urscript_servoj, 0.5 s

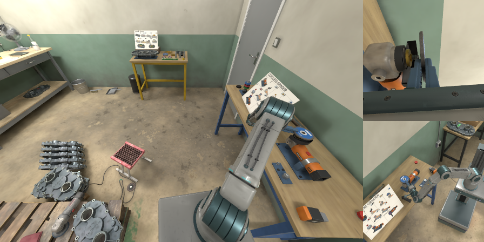R joints 46 58 7 84 -102 88 -129, 383 -579 160, -53 -85 0, -1 0 100, 6. Torso joints 538. Base. Camera 5 138 703, 71 -10 -70, -14 -99 0
servoj([0.8038, 1.0093, 0.1253, 1.4606, -1.7726, 1.5436, -2.2460])
rq_move(242)
set_torso([0.538])
set_base([0.000, 0.000, 0.0000])

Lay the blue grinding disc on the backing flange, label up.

servoj([0.7958, 1.0329, 0.1206, 1.4518, -1.7704, 1.5482, -2.2305])
rq_move(254)
set_base([0.000, 0.000, 0.0002])
